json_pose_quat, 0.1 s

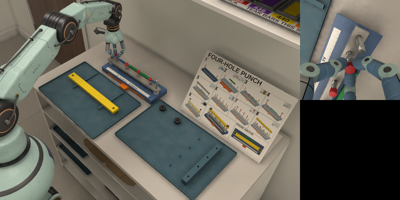R 657 206 112, 0 0 -100, 100 -7 0, 10, tips 0 -13 146, 11 6 146, -12 7 146. Base. Camera -128 -815 1125, 49 48 -73, 70 -71 0
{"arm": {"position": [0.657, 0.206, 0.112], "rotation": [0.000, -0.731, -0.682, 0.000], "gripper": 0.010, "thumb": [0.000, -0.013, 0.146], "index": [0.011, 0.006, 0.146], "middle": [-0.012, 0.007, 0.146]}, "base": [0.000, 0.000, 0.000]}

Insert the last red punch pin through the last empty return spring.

{"arm": {"position": [0.657, 0.206, 0.106], "gripper": 0.000, "thumb": [0.000, -0.001, 0.140], "index": [-0.004, -0.001, 0.138], "middle": [0.004, -0.003, 0.136]}}
